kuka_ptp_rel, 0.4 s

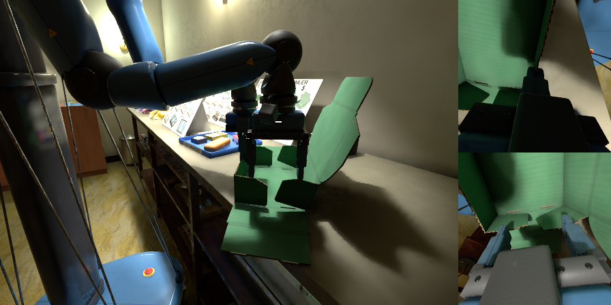R joints -6 17 88 0 -103 -76, 539 -172 88, 3 0 -100, 99 -15 3, 87. L joints -30 17 84 0 -99 -71, 482 -12 64, 2 -1 -100, -98 18 -3, 2. Torso joints 738. Base. Camera 457 -604 272, -3 95 -32, 100 3 0

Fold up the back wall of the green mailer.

R: PTP_REL {A1 -0.14, A2 -0.50, A3 -0.57, A4 0.02, A5 1.00, A6 0.15}
R: GRIP(86.5)
L: PTP_REL {A1 0.06, A2 0.22, A3 -0.41, A4 0.03, A5 0.11, A6 -0.05}
L: GRIP(0.0)
